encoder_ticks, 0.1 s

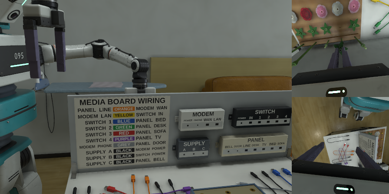R joints 141 38 -103 108 -47 97 -113, 342 -149 453, 0 0 -100, 0 100 0, 128. L joints 97 38 -107 81 103 -71 -32, 549 198 177, 4 -14 -99, 95 30 0, 13. Torso joints 400. Base. Camera 692 -777 538, -12 97 -23, 99 13 2
3655,2481,871,3272,1518,3152,766,128,3155,2477,828,2971,3216,1239,1686,13,400,0,0,2048

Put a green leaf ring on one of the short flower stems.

3655,2481,871,3272,1518,3152,766,128,3133,2464,830,2934,3211,1249,1664,12,400,0,0,2048
